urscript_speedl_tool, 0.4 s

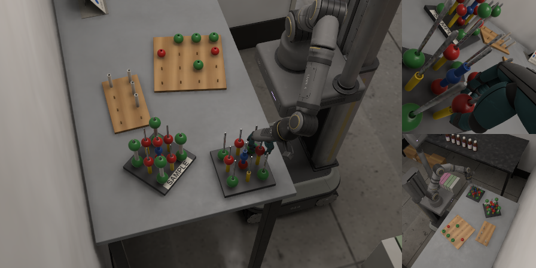R 195 1381 828, 1 100 -2, -91 2 42, 27, tips 13 18 104, 18 58 106, 3 58 106. Base. Camera 1484, 1 84 54, 100 -1 0

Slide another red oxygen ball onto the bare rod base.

speedl(in_tool([-0.004, 0.009, -0.140, 0.01, -0.01, 0.00]), a=5)
rq_move(144)
set_thumb([0.000, -0.012, 0.000])
set_index([0.000, 0.013, -0.001])
set_middle([0.000, 0.013, -0.001])
set_base([0.000, 0.000, 0.000])
